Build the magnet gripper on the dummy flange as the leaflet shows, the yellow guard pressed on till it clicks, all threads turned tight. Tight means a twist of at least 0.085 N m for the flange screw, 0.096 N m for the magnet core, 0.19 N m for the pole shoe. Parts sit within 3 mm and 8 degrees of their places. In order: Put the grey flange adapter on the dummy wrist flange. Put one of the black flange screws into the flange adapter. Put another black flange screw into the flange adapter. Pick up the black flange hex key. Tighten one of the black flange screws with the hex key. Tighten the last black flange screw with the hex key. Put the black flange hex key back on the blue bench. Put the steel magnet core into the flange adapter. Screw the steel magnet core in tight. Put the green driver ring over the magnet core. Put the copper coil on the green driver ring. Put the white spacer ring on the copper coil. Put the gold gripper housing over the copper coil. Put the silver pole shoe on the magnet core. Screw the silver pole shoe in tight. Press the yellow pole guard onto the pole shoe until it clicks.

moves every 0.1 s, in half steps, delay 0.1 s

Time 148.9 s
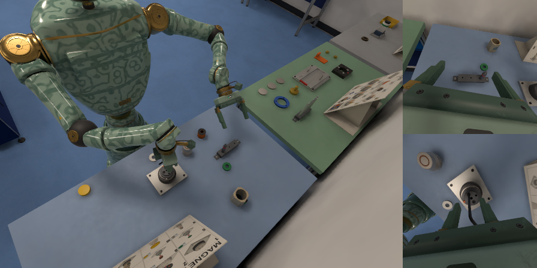C554 R484684343500600501551501414040e416649351 L555674393542558430414500449110e529639503

R498498499500480500500
hold
R499500502
hold
hold
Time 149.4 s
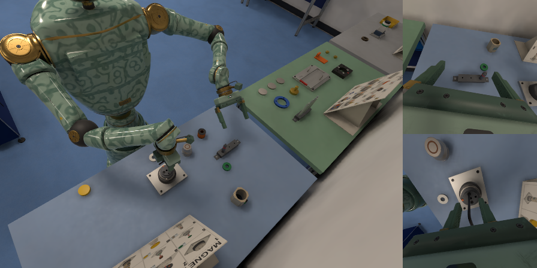C554 R484684343500600501558501419040e416649351 L555674393542558430414500449110e529639503

hold
R500500500500500500460
hold
hold
hold
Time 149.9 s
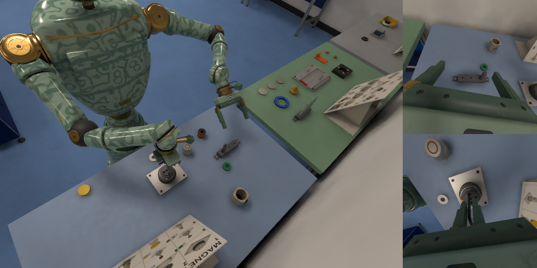C554 R484685343500600501558501419004e416649351 L555674393542558430414500449110e529639503

hold
hold
R497498501500524500500
R497498503500566500500
R498498506500594500500
